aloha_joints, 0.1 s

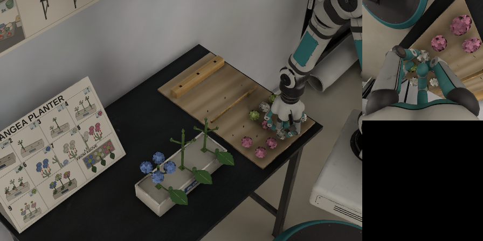R joints 22 24 142 1 15 2, 355 -115 64, 0 1 -100, 91 -41 -1, 35, tips 0 -24 147, -11 4 125, 18 25 147, 12 -18 99, -29 -10 147. Torso joints 672. Base. Camera 37 1121 1545, 32 -56 -76, -87 -49 0
[0.376, 0.412, 2.473, 0.019, 0.261, 0.032, 0.22, 0.000, -0.024, 0.147, -0.011, 0.004, 0.125, 0.018, 0.025, 0.147, 0.012, -0.018, 0.099, -0.029, -0.010, 0.147, 0.672, 0.000, 0.000, 0.000]

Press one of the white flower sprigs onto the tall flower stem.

[0.374, 0.443, 2.465, 0.019, 0.238, 0.034, 0.22, 0.000, -0.024, 0.147, -0.011, 0.004, 0.125, 0.018, 0.024, 0.147, 0.012, -0.017, 0.101, -0.029, -0.010, 0.147, 0.672, 0.000, 0.000, 0.000]
